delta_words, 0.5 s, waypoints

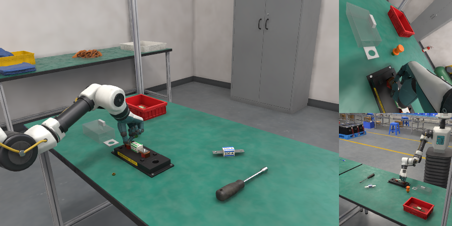R -162 469 957, 9 99 -10, 29 7 96, 0, tips 18 36 106, 19 57 108, 7 44 68, -10 40 60, -21 40 55. Base. Camera 513, -1 35 94, 100 4 0

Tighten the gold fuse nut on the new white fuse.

R left 3 down 1 near 2 tipaway 5 cw 59 tipright 6t501509495i502490494m500501497r499501497l500501497 B500500500
